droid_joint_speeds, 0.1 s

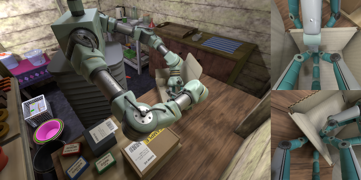R joints 56 60 -69 95 117 -78 27, 484 -291 858, 6 45 -89, 92 32 22, 47, tips 0 -33 147, 26 16 146, -27 16 147. L joints 72 -6 -100 60 119 -49 88, 487 -243 841, -9 -63 -77, -91 -26 32, 0, tips 0 8 146, 5 -3 147, -8 -3 146. Torso joints 395. Base. Camera 203 -729 1435, 6 73 -68, 99 -15 -6

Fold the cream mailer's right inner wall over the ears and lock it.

[-0.24, 0.07, 0.21, -0.17, 0.44, 0.18, -0.58, 0.59, 0.000, -0.024, 0.000, 0.017, 0.005, 0.005, -0.019, 0.008, 0.003, -0.01, -0.03, 0.00, -0.04, 0.00, 0.00, -0.01, 1.00, 0.000, -0.055, -0.031, -0.066, 0.040, -0.056, 0.065, 0.035, -0.050, 0.000, 0.000, 0.000, 0.00]
